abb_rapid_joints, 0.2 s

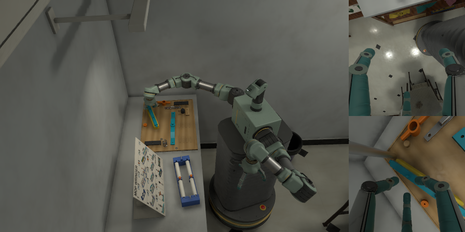R joints 96 51 -103 58 -142 107 65, 576 -576 130, 0 -43 -91, 1 91 -43, 40, tips 0 -28 146, 24 14 147, -24 14 147. L joints 153 76 -110 130 -108 145 -88, 254 359 329, 0 0 -100, 0 -100 0, 142, tips 0 82 147, 71 -41 147, -71 -41 147. Torso joints 305. Base. Camera 797 1046 1624, -17 -68 -71, -95 30 -6
T_ROB_R: MoveAbsJ [95.6,50.6,-102.5,58.5,-141.8,107.3,64.9], vmax, fine, tool0;
T_ROB_R: g_MoveTo 39.8;
T_ROB_R: Set_thumb [0.0,-28.1,146.2];
T_ROB_R: Set_index [24.1,13.9,146.6];
T_ROB_R: Set_middle [-24.0,14.1,146.6];
T_ROB_L: MoveAbsJ [153.3,76.0,-110.0,130.5,-108.1,144.8,-88.2], vmax, fine, tool0;
T_ROB_L: g_MoveTo 142.1;
T_ROB_L: Set_thumb [0.0,82.0,146.6];
T_ROB_L: Set_index [71.1,-41.0,146.5];
T_ROB_L: Set_middle [-71.1,-41.0,146.5];
Set_torso [305.1];
Set_base [0.0,0.0,0.0];

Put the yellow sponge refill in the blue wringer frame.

T_ROB_R: MoveAbsJ [92.7,51.8,-101.4,57.9,-141.2,103.7,65.1], vmax, fine, tool0;
T_ROB_R: g_MoveTo 39.7;
T_ROB_R: Set_thumb [0.0,-28.2,146.2];
T_ROB_R: Set_index [23.6,13.7,146.6];
T_ROB_R: Set_middle [-24.0,14.2,146.5];
Set_base [0.1,0.0,0.0];
